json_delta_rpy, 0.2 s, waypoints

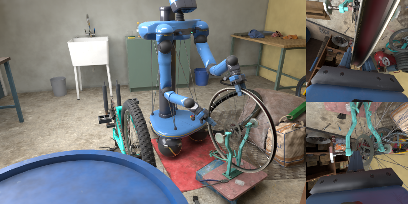R 580 -226 514, 78 30 -56, -36 93 0, 0. L 709 -130 749, 52 -12 -85, 23 97 1, 33. Base. Camera 1402 -1461 1270, -71 59 -38, 65 76 -2

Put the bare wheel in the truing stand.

{"right": {"position": {"x": -7.4, "y": 3.7, "z": 2.0}, "rotation": {"roll": -0.5, "pitch": -0.2, "yaw": 0.4}}, "left": {"position": {"x": 4.3, "y": -1.1, "z": 4.0}, "rotation": {"roll": -0.2, "pitch": 0.3, "yaw": 0.7}, "grip": 0.00}, "base": {"forward": 0.4, "left": -0.3, "turn_left": 0.0}}
